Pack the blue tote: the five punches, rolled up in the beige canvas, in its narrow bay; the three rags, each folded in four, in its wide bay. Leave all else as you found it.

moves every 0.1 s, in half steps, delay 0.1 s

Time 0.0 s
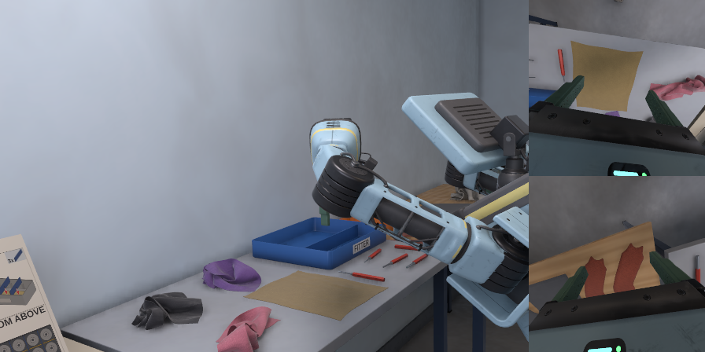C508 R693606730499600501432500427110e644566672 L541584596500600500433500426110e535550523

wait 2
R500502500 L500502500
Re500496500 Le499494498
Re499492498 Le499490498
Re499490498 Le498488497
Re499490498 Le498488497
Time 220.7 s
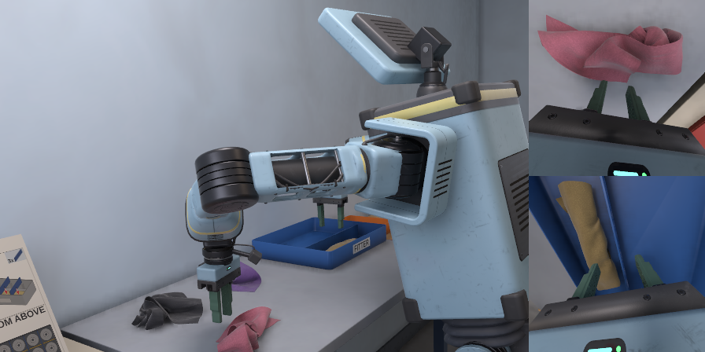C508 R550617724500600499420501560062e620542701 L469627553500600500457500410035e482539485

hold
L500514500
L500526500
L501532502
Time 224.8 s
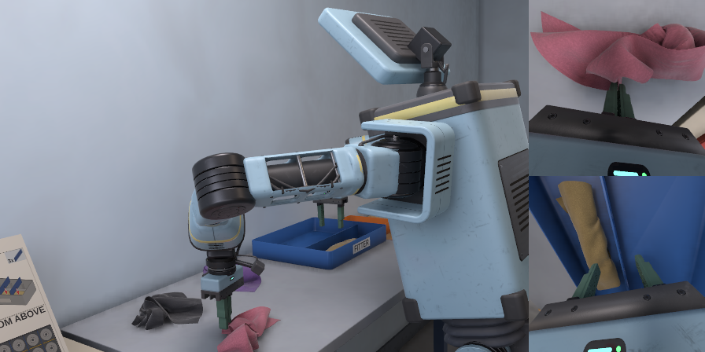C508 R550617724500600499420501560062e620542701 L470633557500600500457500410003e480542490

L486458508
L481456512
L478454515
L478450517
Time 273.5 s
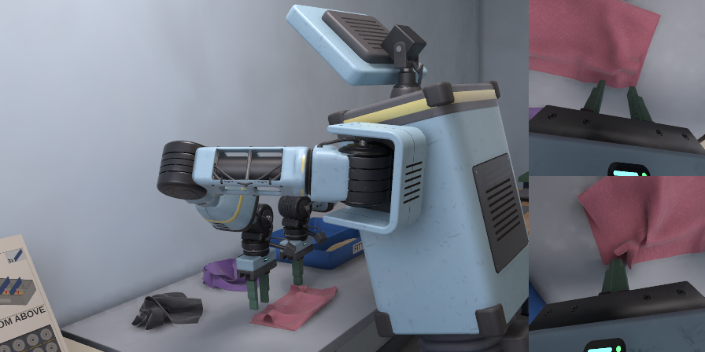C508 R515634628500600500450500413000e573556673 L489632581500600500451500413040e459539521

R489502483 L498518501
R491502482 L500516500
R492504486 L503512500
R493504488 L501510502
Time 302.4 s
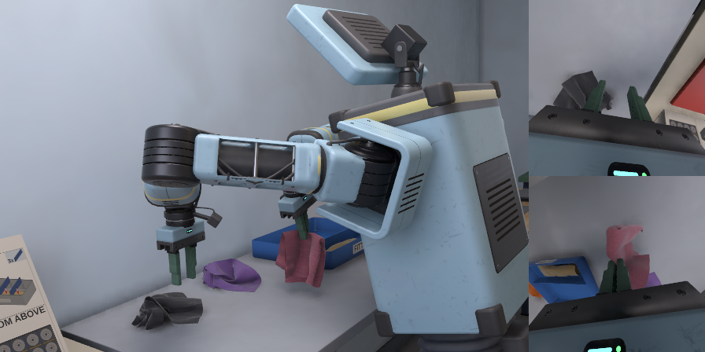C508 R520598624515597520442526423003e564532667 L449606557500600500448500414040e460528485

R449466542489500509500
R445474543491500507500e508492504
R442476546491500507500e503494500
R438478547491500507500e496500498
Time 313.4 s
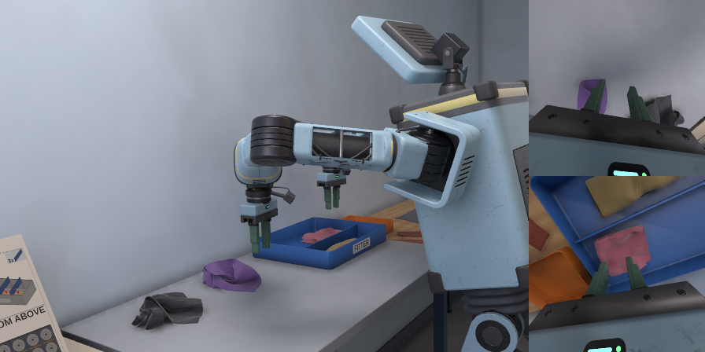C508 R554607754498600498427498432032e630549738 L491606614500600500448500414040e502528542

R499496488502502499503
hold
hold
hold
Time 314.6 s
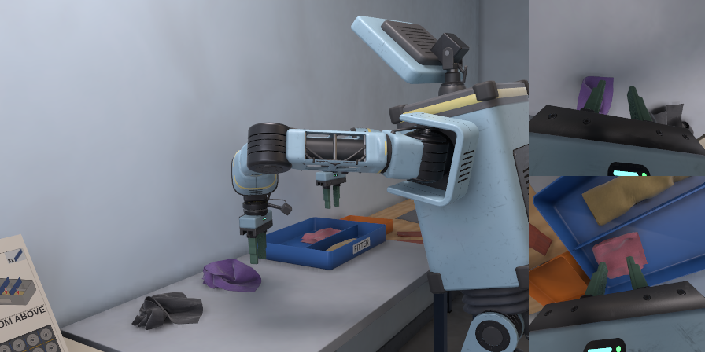C508 R554606750500600500425500434035e629548738 L488617624500600500461500408041e500533553

L490538536500486500500
L490538536500484500500
L492536532501486502500
L496522521501492502500
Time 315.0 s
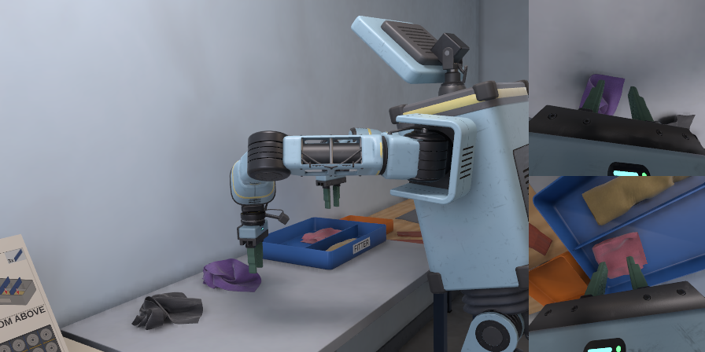C508 R554606750500600500425500434035e629548738 L486625632500600500471500404043e500538563

hold
hold
hold
hold
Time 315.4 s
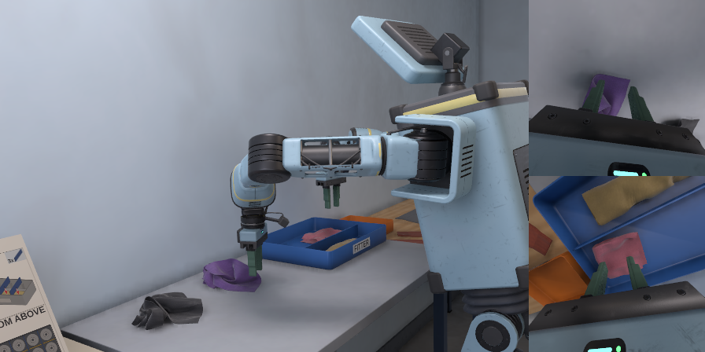C508 R554606750500600500425500434035e629548738 L486627634500600500474500404043e500540566

hold
L497500500
hold
L499500498
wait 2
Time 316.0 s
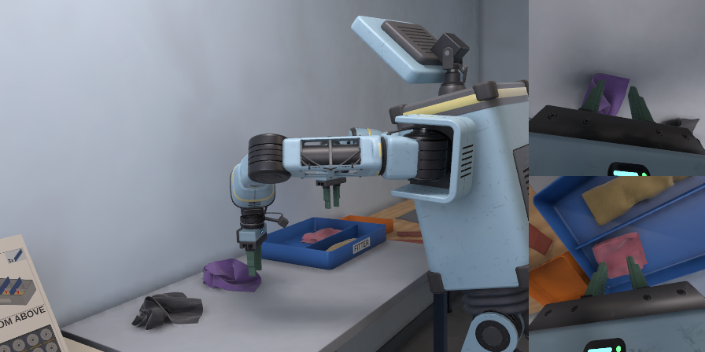C508 R554606750500600500425500434035e629548738 L485627634500600500474500404043e500540566

hold
L500514500
L498528501e500508510
L500534503
L500532503
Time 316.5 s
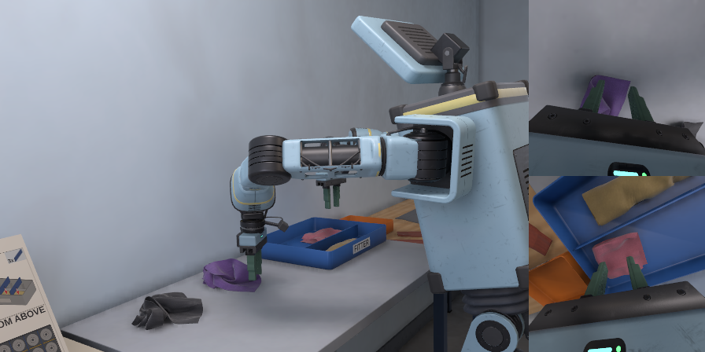C508 R554606750500600500425500434035e629548738 L485631634500600500474500404043e500541567

L498532501
L500530500
L500520500
hold
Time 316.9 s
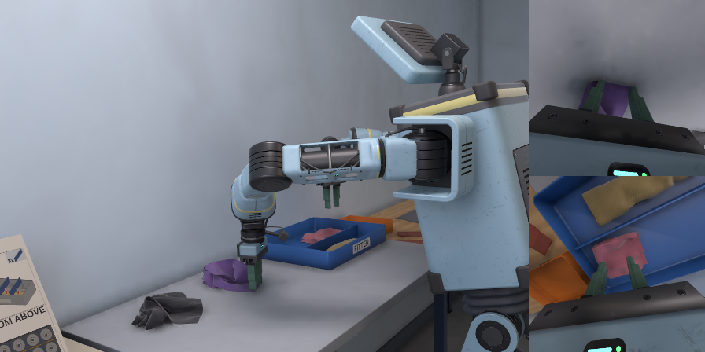C508 R554606750500600500425500434035e630548738 L485637634500600500474500404043e500545569

L500500500500500497500
hold
L500500500500500500500
hold
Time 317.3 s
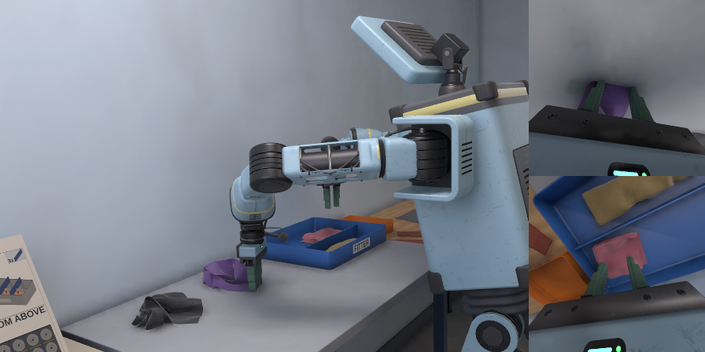C508 R554606750500600500425500434035e630548738 L485638634501600500474500404043e500546569

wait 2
L500502500
L500506500
L500508500
L500508500
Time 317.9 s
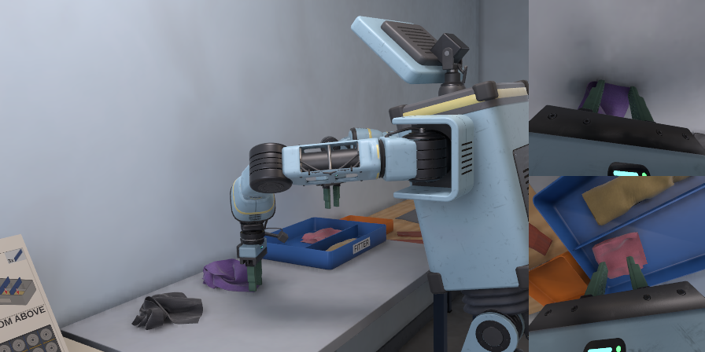C508 R554606750500600500425500434035e630548738 L485638634500600500474500404043e500546569

hold
hold
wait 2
L501508502500500500490
L502508506
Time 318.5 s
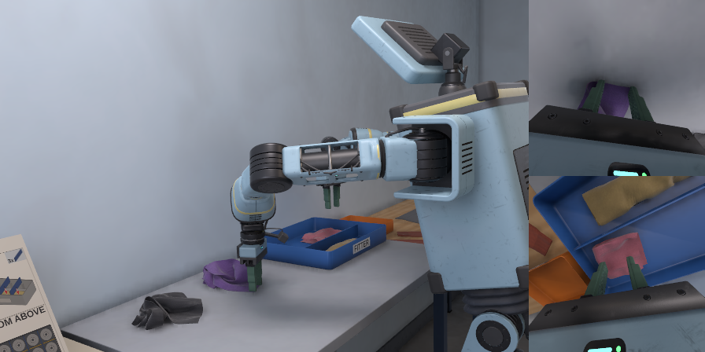C508 R554606750500600500425500434035e629548738 L485638634500600500474500404043e500546569

L503506508502500499490
L505506509502500499490
L503506508500500500490
L502506506499500498490
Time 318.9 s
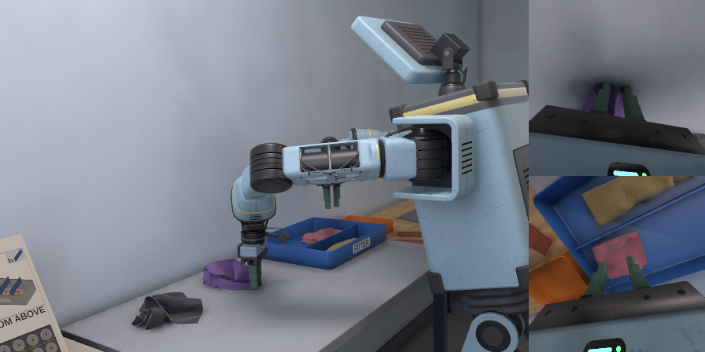C508 R554606750500600500425500434035e629548738 L486638636500600500474500404023e500546570

L501506504499500498492
L501506504502500499493
hold
L503508500500500500495
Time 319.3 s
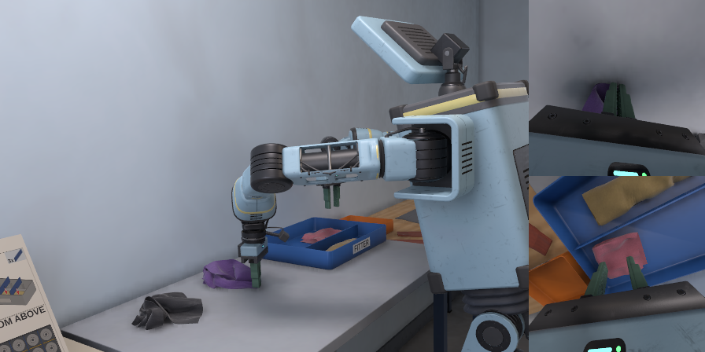C508 R554606750500600500425500434035e629548738 L486638637500600500474500404004e501546572

hold
hold
L502506499
hold
R500500500
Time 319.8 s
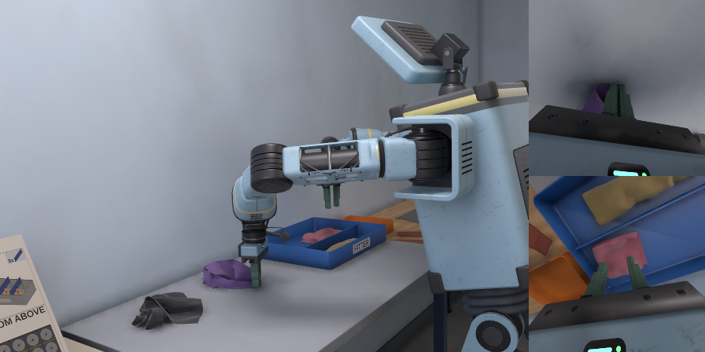C508 R554606750500600500425500434035e629548738 L486638637500600500474500403002e500546572

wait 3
L500490497
L502480496
L499470496
L499466493
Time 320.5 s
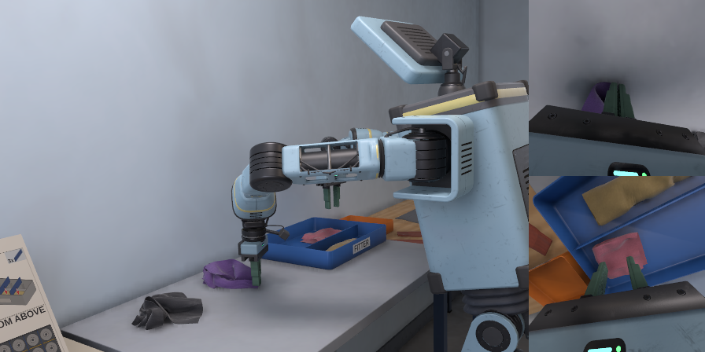C508 R554606750500600500425500434035e630548739 L486636637500600500474500404002e500545571

L501460492499502498500
L501458489
L499454486
L499450483
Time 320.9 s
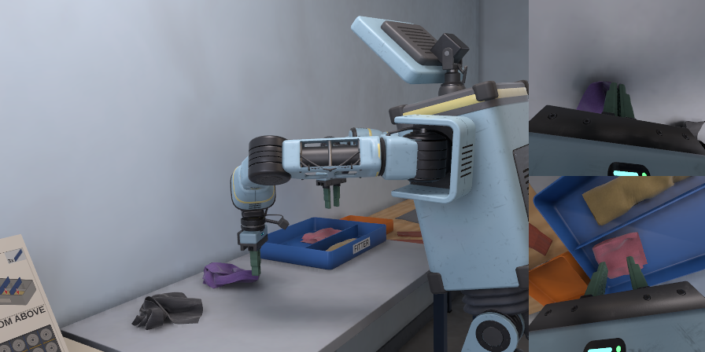C508 R554606750500600500425500434035e630548739 L486628635501600500473500404002e500540567

L500446480
L498444478
L497440474e502464468
L498438471
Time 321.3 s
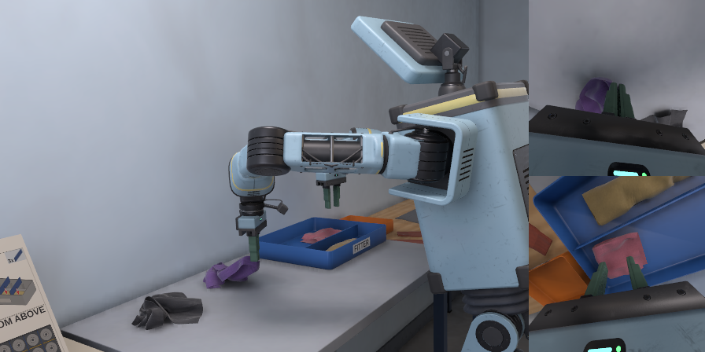C508 R554606750500600500425500434035e630548739 L486616631501600500473500404002e500535560

L495434468
L496430465
L496428462
L497430464498500501500
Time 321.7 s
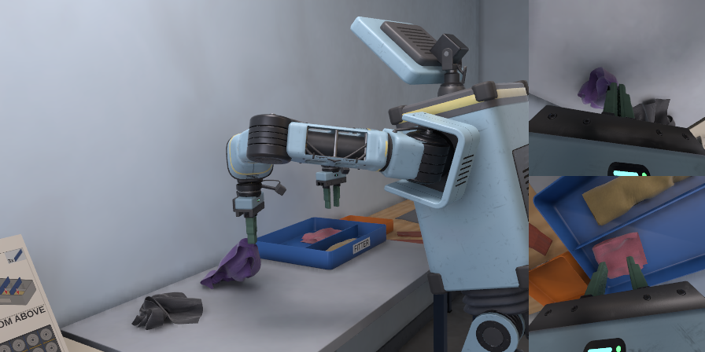C508 R554605750500600500425500434035e630548739 L485601624501600500473501404002e501527551

L498456478
L499486493
hold
hold
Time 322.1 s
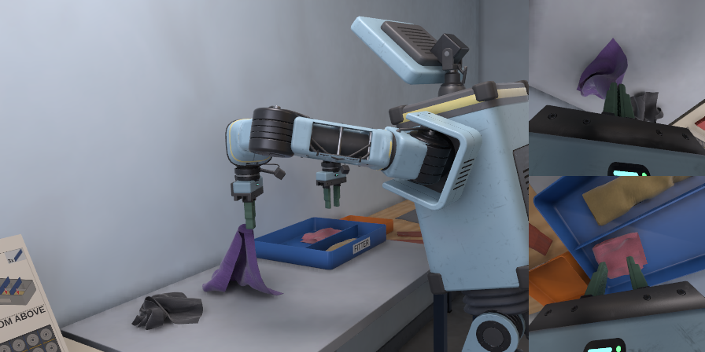C508 R554606750500600500425500434035e630548739 L485592619501600500473500404002e502524546

hold
hold
hold
L500502500
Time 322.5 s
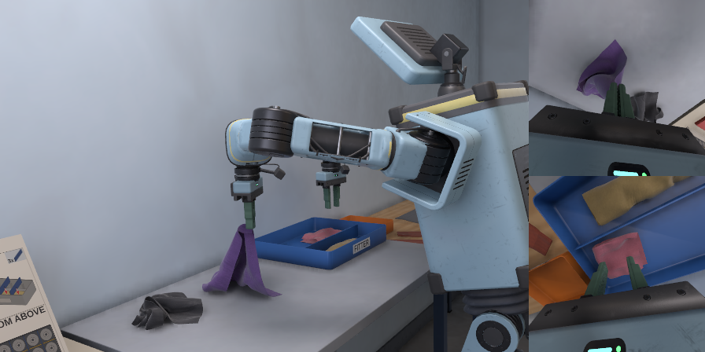C508 R554606750500600500425500434035e630548739 L485591619500600500473500404002e502524546

hold
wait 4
L501500502
L502500503 B500501500
L504500505 B500503500
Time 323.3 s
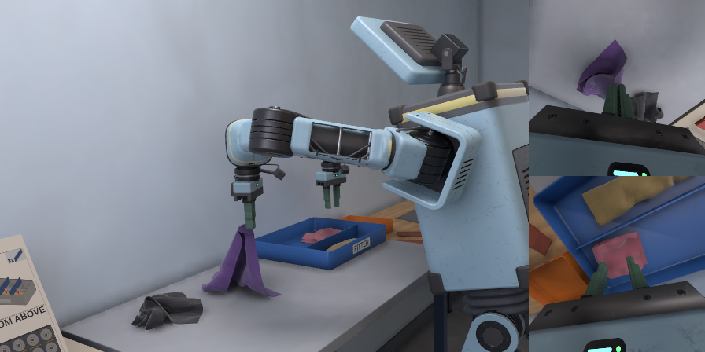C508 R554606750500600500425500434035e630548739 L485592619500600500473500404002e502524546

L505500506 B500505500
L506500508 B500506500
L507500509 B500507500
L511500514e500494513 B500508499
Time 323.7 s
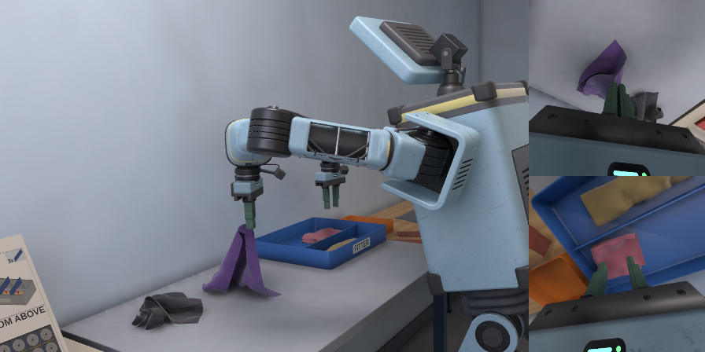C508 R553606749500600500425500434035e629548737 L485592619500600500473500404002e501524545

L512500516e501490514 B500510499
L512500516 B501511500
L515502516 B501512500
L515502519 B500513499
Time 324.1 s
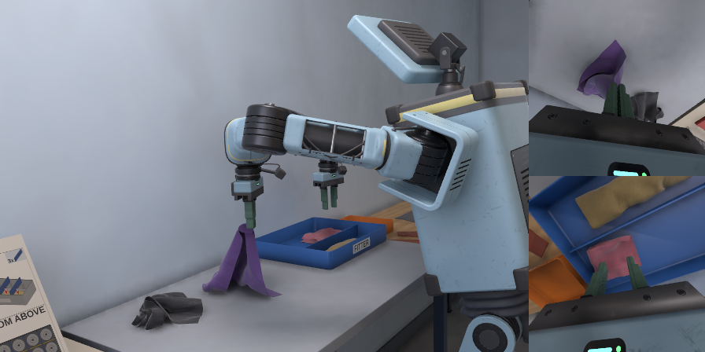C508 R551605746500600500425500434035e626548734 L485591619500600500473500404002e499523545

L517500522 B500514499
L519500521 B500514500
L520500522 B500515500
L519500524 B500516499
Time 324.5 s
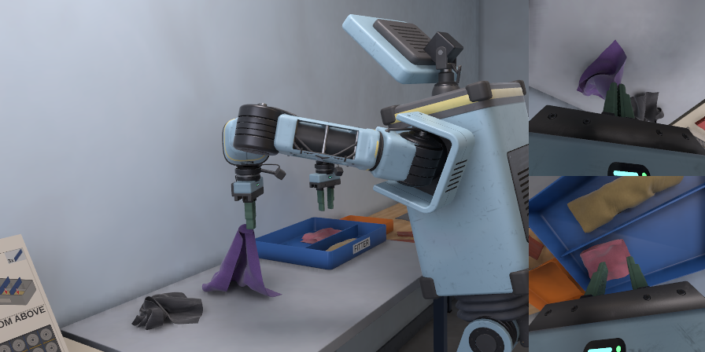C508 R547606741500600500425500434035e623548729 L485592619500600500473500404002e495522545

L520500525 B501516499
L520500525502498499500 B501516499
L520500525 B500517500
L520500525 B500517500
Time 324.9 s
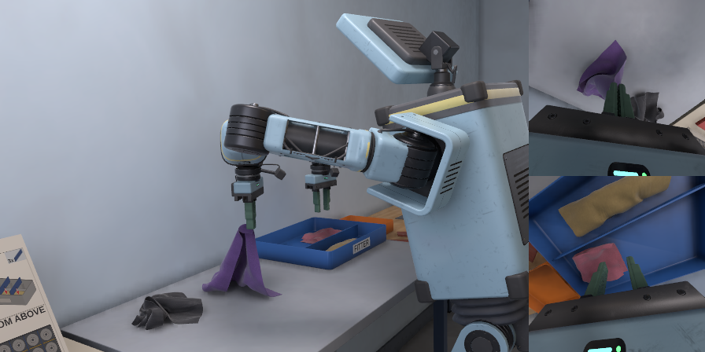C508 R543606736500600500425500434035e619548724 L485592619501600500473500404002e490522544

L520500522 B500517499
L521500524e504490528 B501516499
L519500524 B501515500
L517498525 B500515500
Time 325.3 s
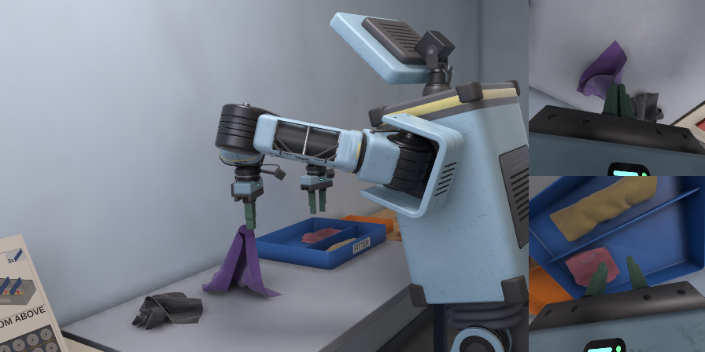C508 R539606730500600500425500434035e614548718 L485592619501600500473500404002e486521544

L520500522 B500515499
L518500519 B500514499
L515500519 B500513500
L515500519 B500512500
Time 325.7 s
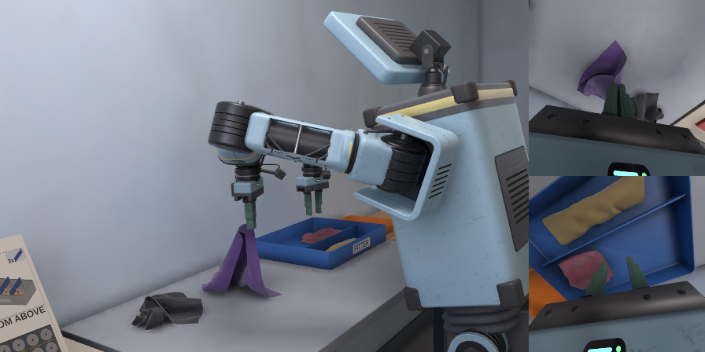C508 R535606725500600500425500434035e611548713 L485592619501600500473500404002e482521544

L514500517 B501511499
L512500516 B501510499
L510500513 B500508500
L509500508 B500507500
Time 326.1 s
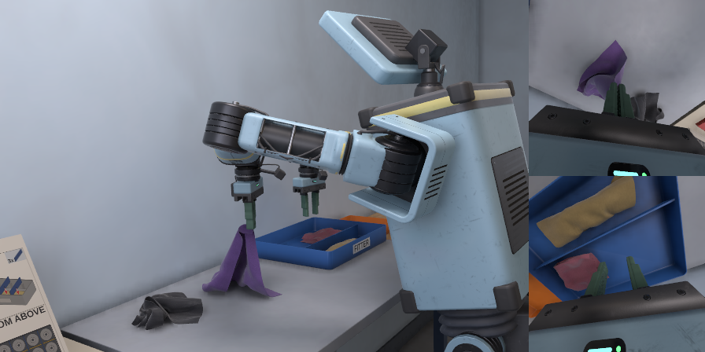C508 R532606721500600500425500434035e608548709 L485592619501600500473500404002e480521544

L509500508 B500506500
L505500506 B500504500
L502500503 B500503500
L502500503
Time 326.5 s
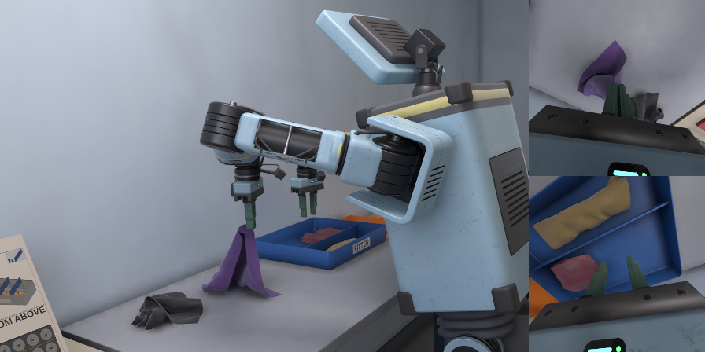C508 R530606719500600500425500434035e606548707 L485592619501600500473500404002e479521544

hold
hold
hold
R496500462 L490508485500504500500
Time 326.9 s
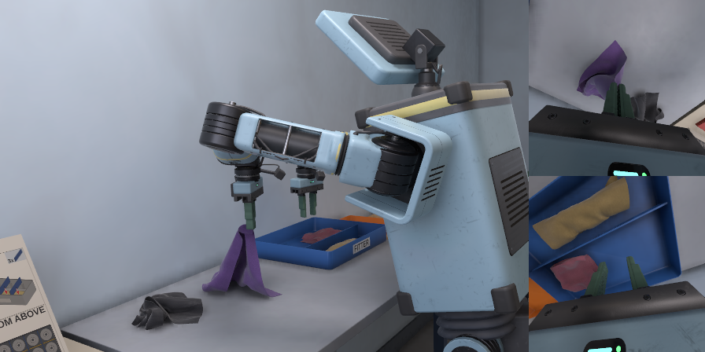C508 R530606719500600500425500434035e606548707 L485592619501600500473500404002e478521544

R493500424500502500503 L482516468500510500500
R492502409 L479522460500512500500
R492502412500502500500 L479522463500512500500
R492504415 L481524466498512501500
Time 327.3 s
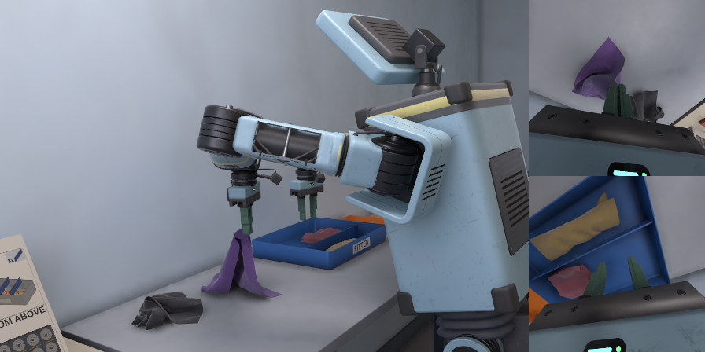C508 R529606706500600500424500435038e606548706 L482595613501600500468501405002e477523539

R490504419500502500500 L481524469498510501500
R487504419 L480526468500510500500
R484504418498502501503 L481526466501512502500
R484504418 L481528466501514502500
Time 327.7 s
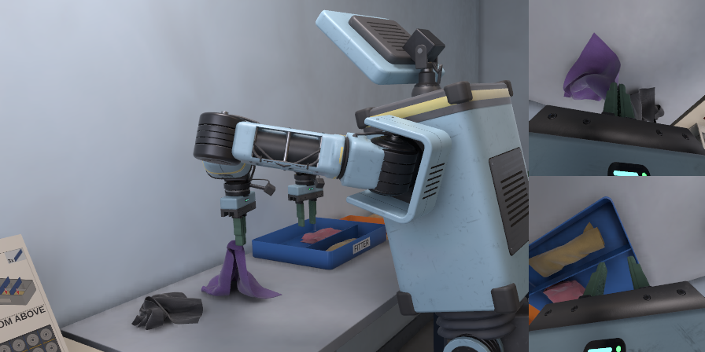C508 R527607688500600501423500436038e601550705 L478600606501600500460500408002e476526532

R484504421500502500505 L482528468500512500500
R481506424 L481530469498512501500e499510476
R479508425500502500500 L481532469498514501500e498510478
R479508428 L482534471500514500500e499516476
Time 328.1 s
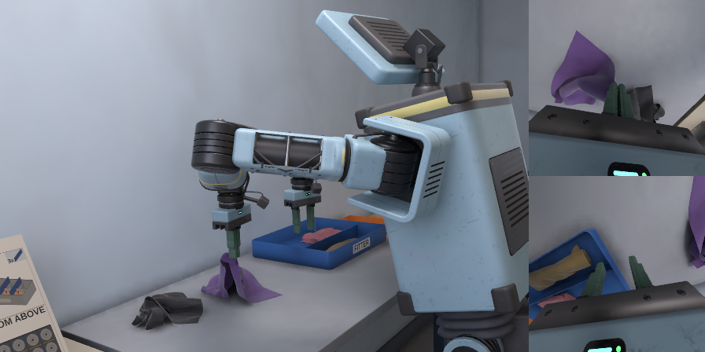C508 R523608671500600501422500437043e593551700 L474606599500600500451500413002e475529526

R477510429497502500500 L483536472500514500500e500518477
R475510430 L482534471500512500500e500514480
R475514430500502500500 L483538472500512500500
R475518430 L490524485
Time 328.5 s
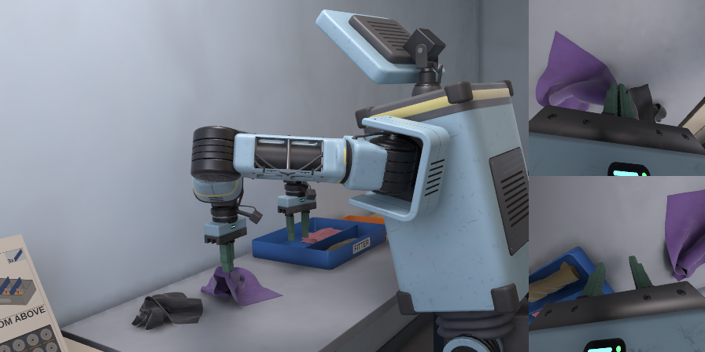C508 R517610655500600500421500438043e584553694 L470614593500600500443500418002e475532521

R471514431501502502500 L496504495
R472520433500504500500
R472522433
R470522437498502501500
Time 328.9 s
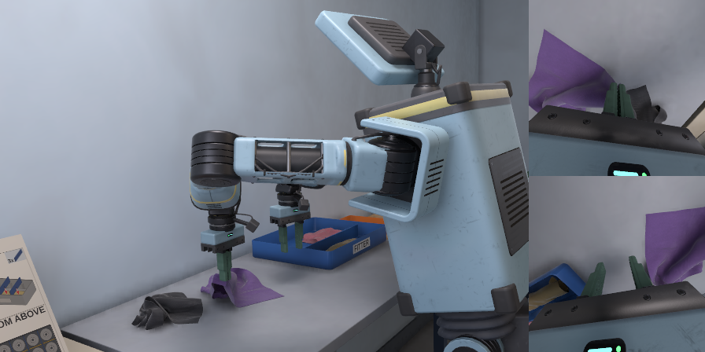C508 R512614640500600500420500440043e574556684 L469617591500600500440500420002e475534520

R469522438
R468524436500502500500
R470524442500502500500
R480514465
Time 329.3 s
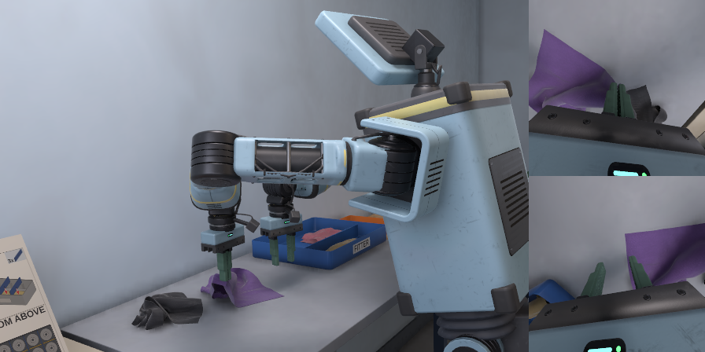C508 R505619626500600500419500441043e565559673 L469617591500600500440500420002e475534520

hold
R500500500
hold
hold
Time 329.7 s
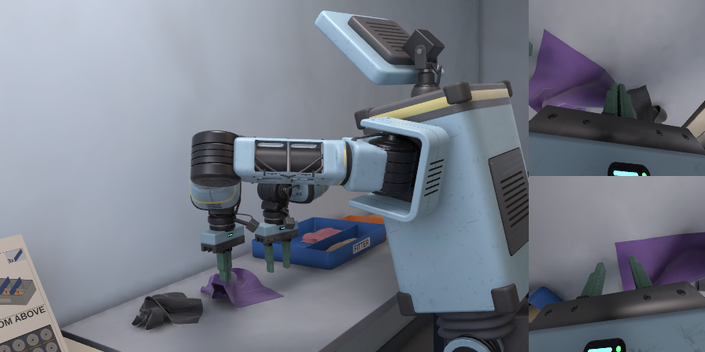C508 R502621621500600500419500441043e563560668 L469617591500600500440500420002e475534520

R493514491500504500500
R487526480500508500500
R486532476500510500500
R488530479501510502500
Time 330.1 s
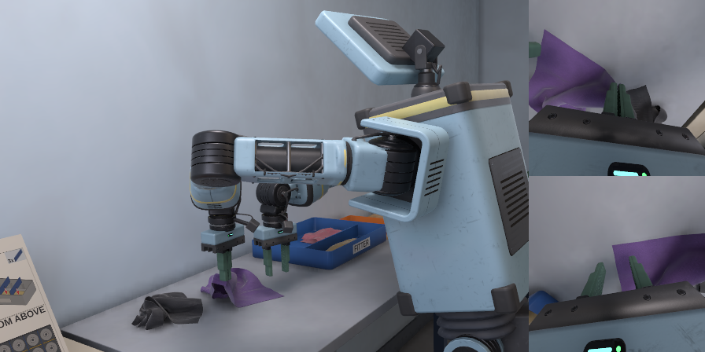C508 R501624619500600500417500444043e562561665 L469617591500600500440500420002e475534520

R492530483501508502500
R495530491500508500500
R498530497
R499530498
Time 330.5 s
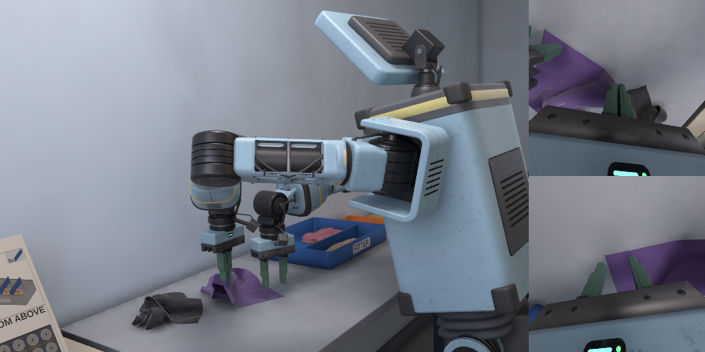C508 R499630616500600500414500450043e560565661 L469617591500600500440500420002e475534520

R500532500
R500530500
R500518500
hold
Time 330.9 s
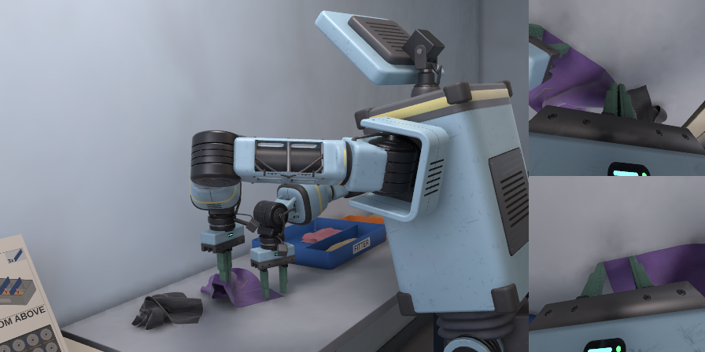C508 R499637616500600500413500450043e561568659 L469617591500600500440500420002e475534520

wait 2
R500502500
R500506500
R500506500
R500508500
